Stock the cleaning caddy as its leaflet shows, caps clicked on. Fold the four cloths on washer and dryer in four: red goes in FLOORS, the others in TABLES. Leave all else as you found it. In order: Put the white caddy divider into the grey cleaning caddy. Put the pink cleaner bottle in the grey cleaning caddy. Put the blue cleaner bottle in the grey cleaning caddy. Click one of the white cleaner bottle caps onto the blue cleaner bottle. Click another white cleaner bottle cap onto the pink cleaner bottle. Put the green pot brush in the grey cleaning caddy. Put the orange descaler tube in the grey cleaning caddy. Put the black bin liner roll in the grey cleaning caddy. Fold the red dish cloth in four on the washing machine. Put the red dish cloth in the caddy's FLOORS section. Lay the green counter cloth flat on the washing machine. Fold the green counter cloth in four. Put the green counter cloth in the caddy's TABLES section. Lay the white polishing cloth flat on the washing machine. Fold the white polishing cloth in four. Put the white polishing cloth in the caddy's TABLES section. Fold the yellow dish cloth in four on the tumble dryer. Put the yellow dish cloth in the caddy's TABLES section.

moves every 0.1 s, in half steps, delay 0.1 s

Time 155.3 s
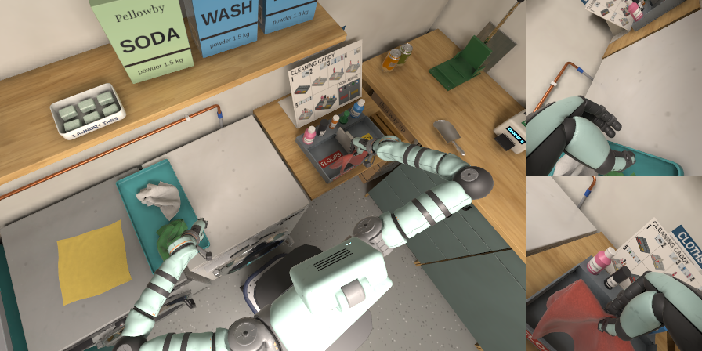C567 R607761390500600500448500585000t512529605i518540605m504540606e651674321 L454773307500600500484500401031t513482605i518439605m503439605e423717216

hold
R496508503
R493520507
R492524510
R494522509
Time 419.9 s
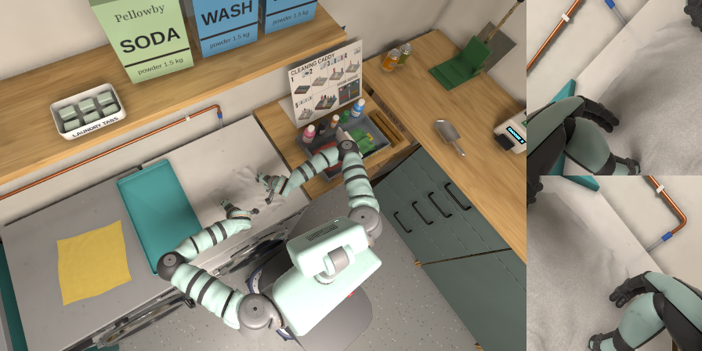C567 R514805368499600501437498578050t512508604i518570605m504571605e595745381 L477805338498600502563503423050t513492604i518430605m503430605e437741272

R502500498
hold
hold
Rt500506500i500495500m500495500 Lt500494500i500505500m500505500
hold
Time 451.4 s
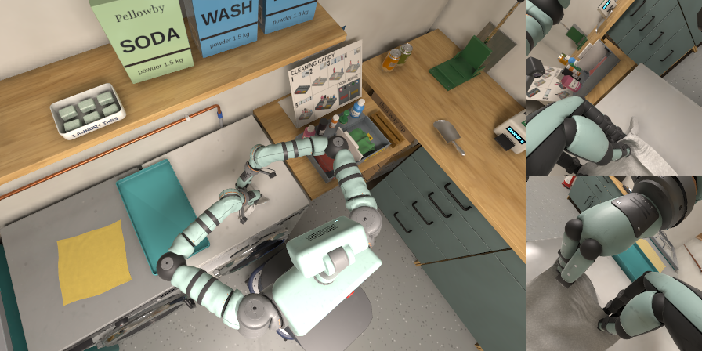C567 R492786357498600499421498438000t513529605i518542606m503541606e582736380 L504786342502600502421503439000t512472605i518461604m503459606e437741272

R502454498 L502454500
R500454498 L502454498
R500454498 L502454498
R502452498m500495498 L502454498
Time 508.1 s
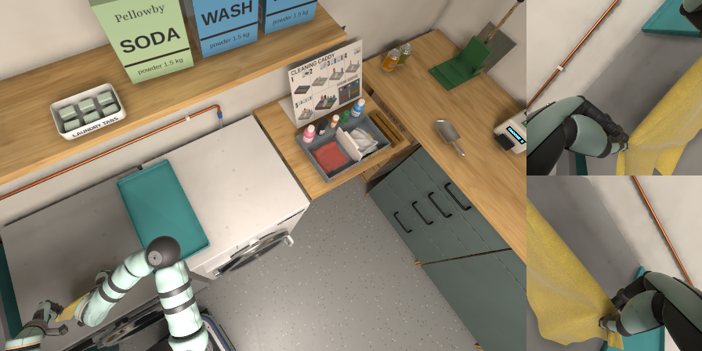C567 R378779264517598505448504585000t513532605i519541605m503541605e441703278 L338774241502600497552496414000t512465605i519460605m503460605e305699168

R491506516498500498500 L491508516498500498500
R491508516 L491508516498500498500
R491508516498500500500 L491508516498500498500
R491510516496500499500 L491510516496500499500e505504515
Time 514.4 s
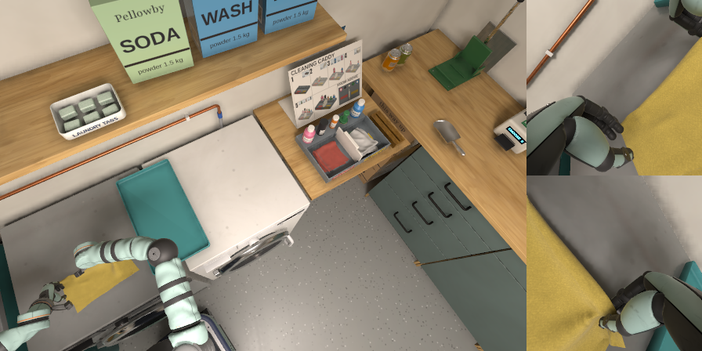C567 R363802289530592474452538579000t513532605i519541605m503541605e433729281 L326793253499600501558501419022t513478605i518444606m503443605e305712178

L512492469516496511500e492504489
hold
hold
hold
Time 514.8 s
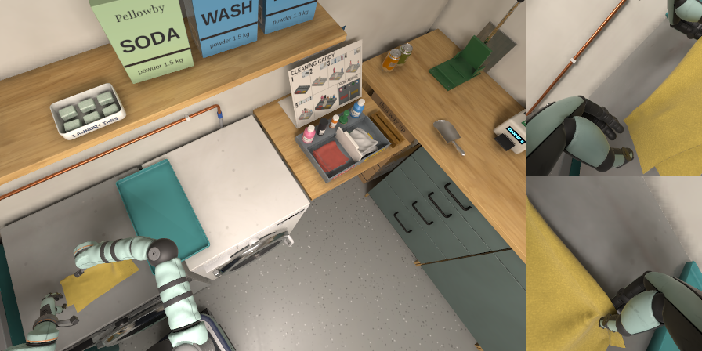C567 R363802289530592474452538579000t513532605i519541605m503541605e433729281 L328791247491599513560516422022t513478605i518444606m503443605e304712175

L496510503
L489524504502500502500
L486528503
L486528503502500502500
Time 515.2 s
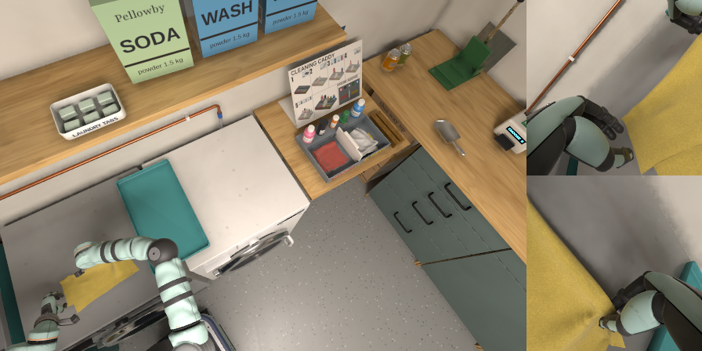C567 R363802289530592474452538579000t513532605i519541605m503541605e433729281 L327795247490599514560517422022t513478605i518444606m503443605e303714176

L487528505502500502500
L489526504502500502500
L494518501
L498510500
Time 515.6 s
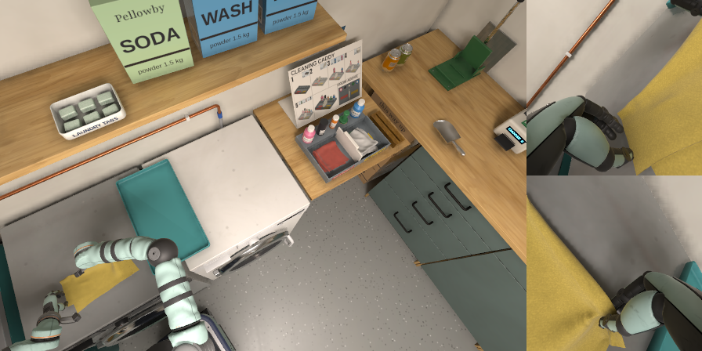C567 R363802289530592474452538579000t513532605i519541605m503541605e433729281 L323801249489598515560518422022t513478605i518444606m503443605e302720176

L500506498
L502506498
L502506498
L504504497e503502507
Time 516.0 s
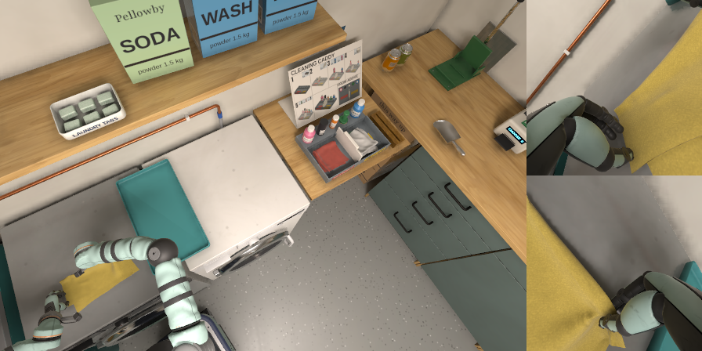C567 R363802289530592474452538579000t513532605i519541605m503541605e433729281 L323804249489598515560519422022t513478605i518444606m503443605e302722177

L507504495
L509502492
L511502492
L510500490t501504501
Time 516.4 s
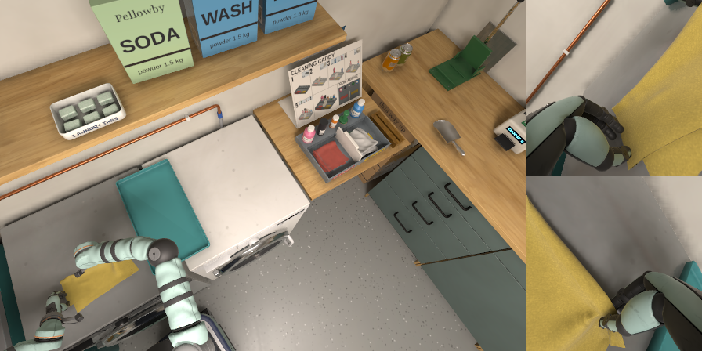C567 R363802289530592474452538579000t513532605i519541605m503541605e433729281 L324805248489598515560519422019t512475604i518444606m503443605e302722177

L510500490t501505501
L512500489t500506501
L512500489t500507502
L510500490
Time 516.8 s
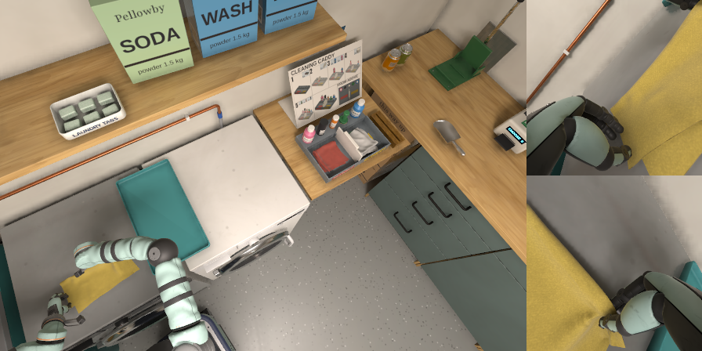C567 R363802289530592474452538579000t513532605i519541605m503541605e433729281 L326805246489598515560519422019t513475604i518444606m503443605e302722177

L510502488t500507501
L512502488
L510502490t500507501
L511502492t501507501
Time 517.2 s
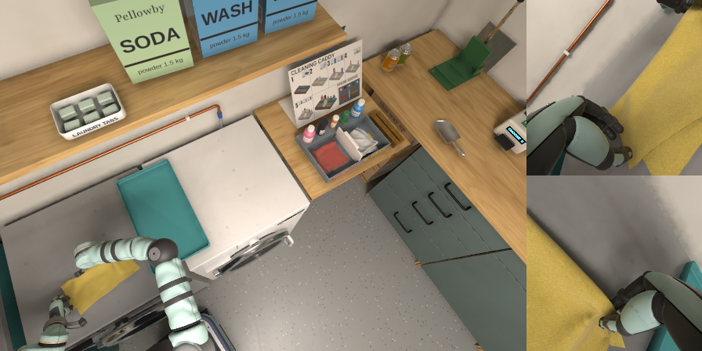C567 R363802289530592474452538579000t513532605i519541605m503541605e433729281 L328804244489598515560519422020t513476604i518444606m503443605e302723177

L513502491t501507501
L511502492
L511502492t501507501
L511502492
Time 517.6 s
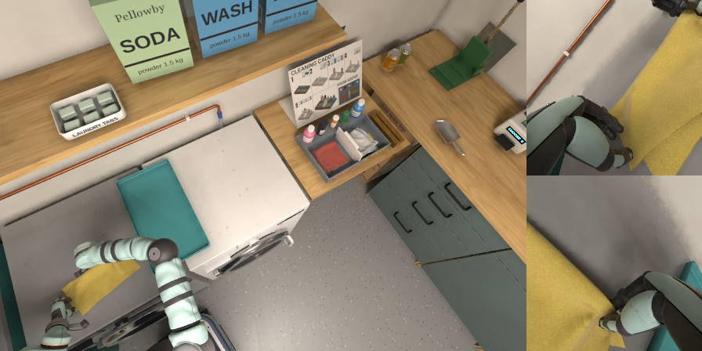C567 R363802289530592474452538579000t513532605i519541605m503541605e433729281 L330804243489598515559519422022t513478604i518444606m503443605e302723177

hold
hold
hold
L500502500t501513501i500494500m500495500
L498502502t501516500i500492500m500493500
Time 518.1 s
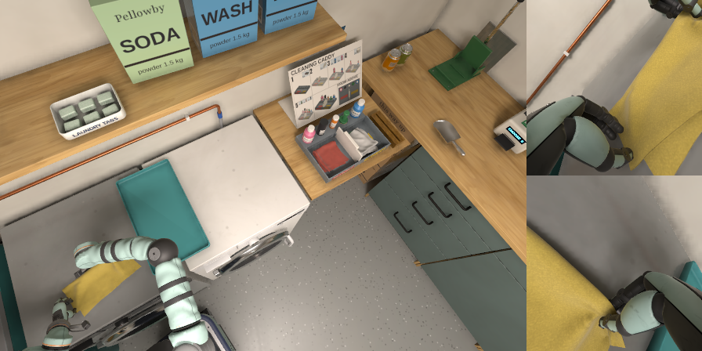C567 R363802289530592474452538579000t513532605i519541605m503541605e433729281 L331804242489598515560519422022t513478604i518444606m503443605e302723178

L498502502t501517500
L498502502t501515500
L498502502t501513500
L498502502
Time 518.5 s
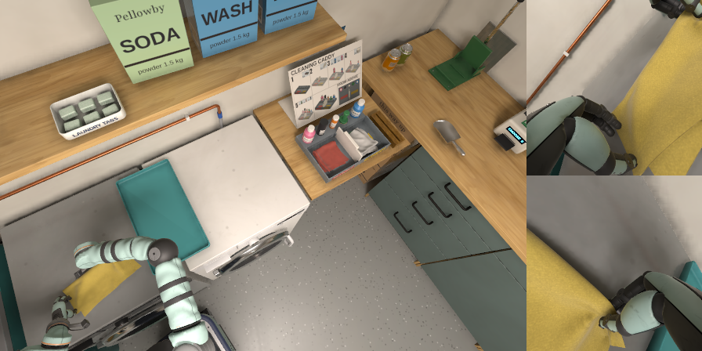C567 R363802289530592474452538579000t513532605i519541605m503541605e433729281 L330804244489598515560518422038t513487604i518436606m503437605e302723178

L498502500t500508500e505500507
Lt500506500
Lt500504500
Lt500502500
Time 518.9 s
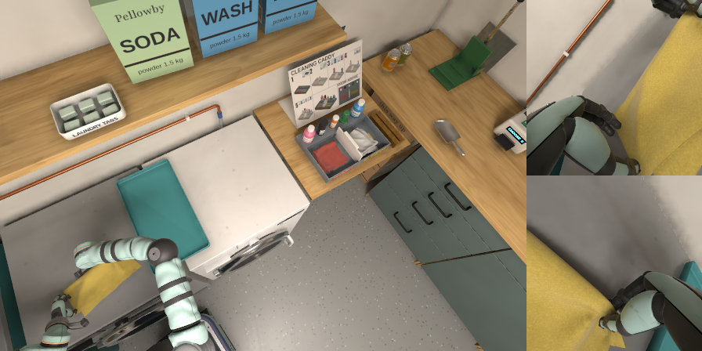C567 R363802289530592474452538579000t513532605i519541605m503541605e433729281 L330804244489598515560518422043t513492604i518436606m503436605e303722178

Lt500501501
Lt500500501
Lt500499501
L498506498498500498500t500498500
L496508501495500497500t500497500
L496508503493500495500
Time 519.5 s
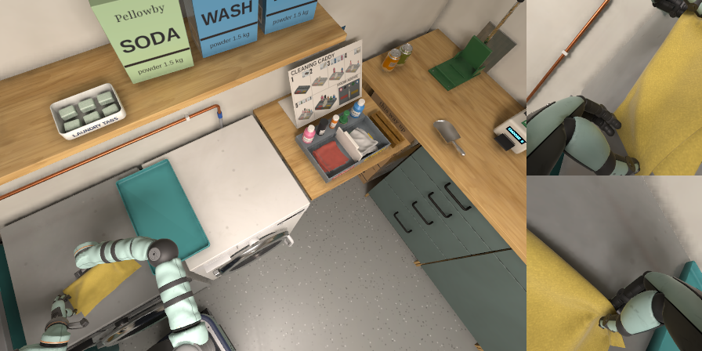C567 R363802289530592474452538579000t513532605i519541605m503541605e433729281 L330804244491599513560516421042t513490605i518436606m503436605e303722178

L494508503493500495500t500496500
L494508503493500495500t500495500
L494508503493500495500t500494500
L494508503493500495500
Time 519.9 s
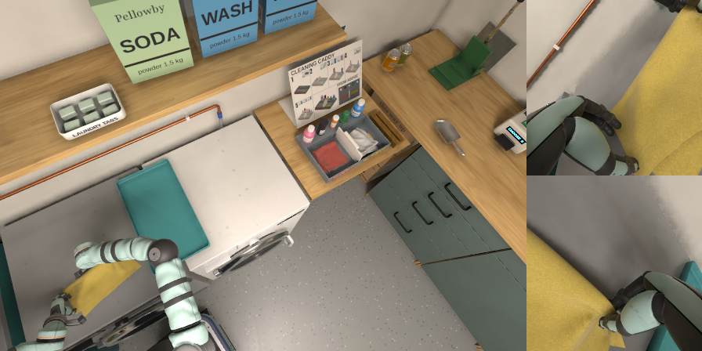C567 R363802289530592474452538579000t513532605i519541605m503541605e433729281 L329805245495600507560508421040t512489605i518436606m503436605e303720178

L496508503493500495500t500494500
Lt501494499
L498506500
Lt501495499
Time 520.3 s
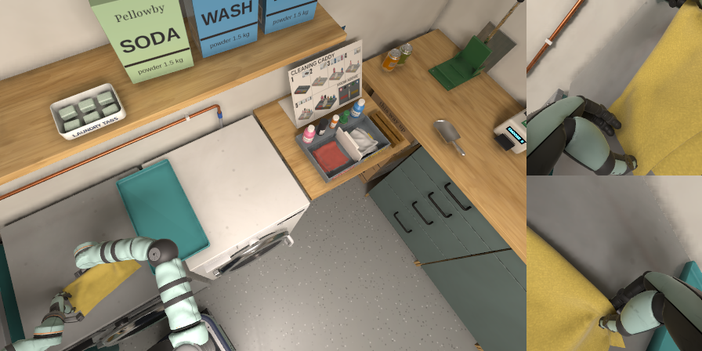C567 R363802289530592474452538579000t513532605i519541605m503541605e433729281 L329805245498600503560503420037t512486604i518436606m503436605e304719179

hold
L500504498500500500500t501497500i499502500m500502500
Lt500496501i500506500m500505500
L498504498t500497501m500505500
L498504498t500497501i500506500m500506500
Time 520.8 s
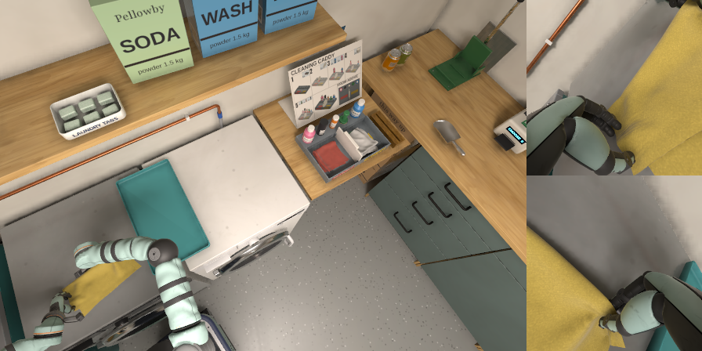C567 R363802289530592474452538579000t513532605i519541605m503541605e433729281 L329805246498600503560504420031t513482604i518438606m503438605e303719179

L498506500t500496500i500506500m500506500
Lt500495500i500506500m500506500
L498506500t500494500i500507500m500506500
Lt500495500i500507500m500506500
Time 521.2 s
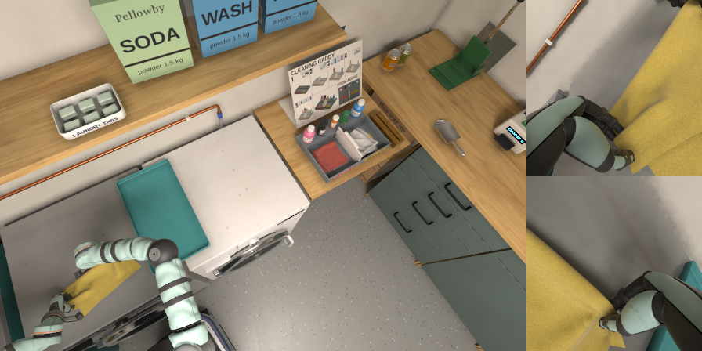C567 R363802289530592474452538579000t513532605i519541605m503541605e433729281 L328805246498600503560503420022t513479605i518445606m503445606e303719179

L498506500t500495500i500507500m500506500
Lt500494500i500507500m500506500
L500506498t500494500i500508500m500506500
L500506498t500494500i500508499m500506500
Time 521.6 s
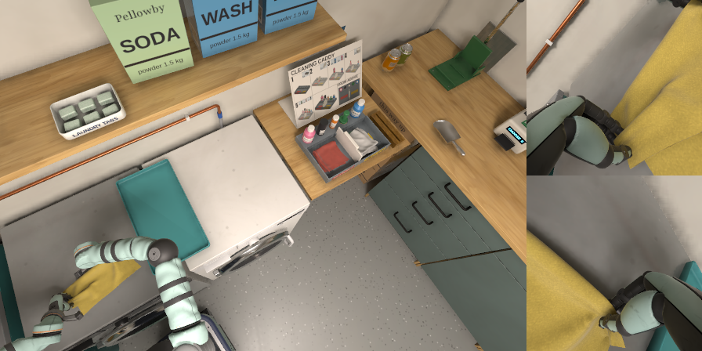C567 R363802289530592474452538579000t513532605i519541605m503541605e433729281 L328805247498600503560504420009t512474605i518452606m503452606e304720179

L500506498t500494500i500508498m500506500
L500506498t500494499m500506499
L498506500i499506498m500502499
Lt501489497i498509497m501504498
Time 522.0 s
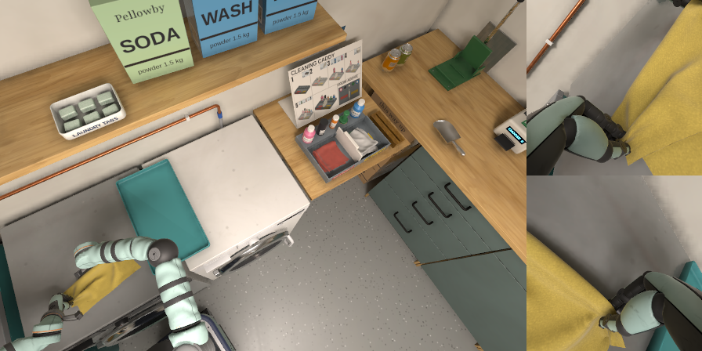C567 R363802289530592474452538579000t513532605i519541605m503541605e433729281 L328805247498600503560504420000t513470605i519457606m503459606e304720179

L498506500t501486496i498511496
L498506500
L498506500
L498506500m500502499
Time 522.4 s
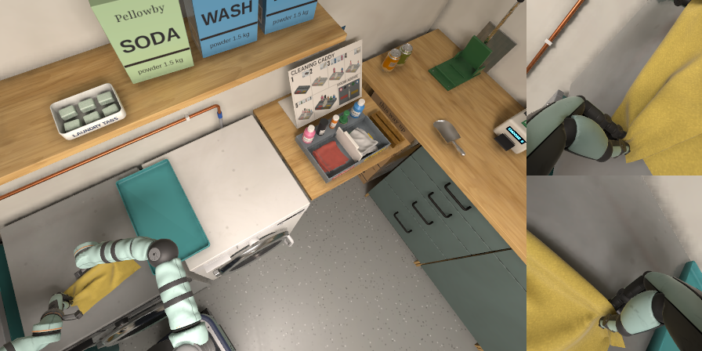C567 R363802289530592474452538579000t513532605i519541605m503541605e433729281 L327805247498600503560503420000t512469605i520458605m504462605e304720179

L498506500
L496506501
hold
L498506500
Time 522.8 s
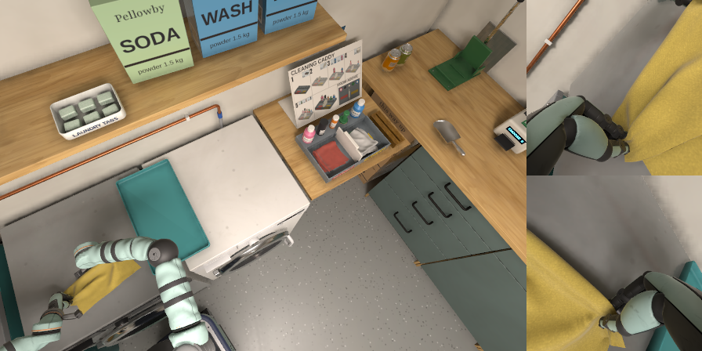C567 R363802289530592474452538579000t513532605i519541605m503541605e433729281 L327805248498600503560503420000t512469605i520459605m504462604e304720179

L498506500
L498506500t502487496
L498506500
L498506500
